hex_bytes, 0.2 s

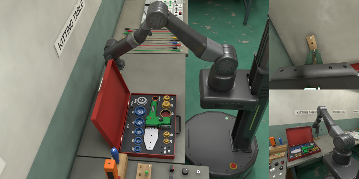R -214 1142 1226, 0 100 1, 95 0 -30, 9. Base. Camera 1191, -7 72 69, 100 9 0

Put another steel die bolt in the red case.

7FF80076F800800800FEE800800800
